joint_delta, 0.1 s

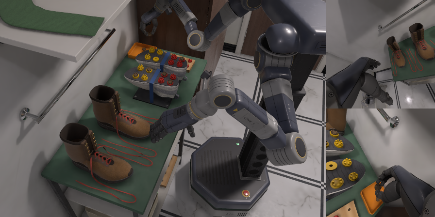R joints -3 44 56 83 -3 -93 -63, 534 -379 207, -1 1 -100, 97 23 0, 16, tips 14 30 124, 24 61 125, 6 61 125, -10 43 56, -22 42 51. L joints 89 70 -51 105 75 -95 3, 403 441 411, 0 0 -100, -100 0 0, 96, tips 15 12 123, 21 -106 124, 4 -106 125, -13 -107 122, -28 -104 102. Torso joints 709. Base. Camera 426 972 1144, 1 -65 -76, -100 -3 1

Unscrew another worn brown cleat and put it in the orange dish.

R550524508434462590550485t501511498i499496499m500495498r500500500l500500500 L500501500500500500501500 B500500500
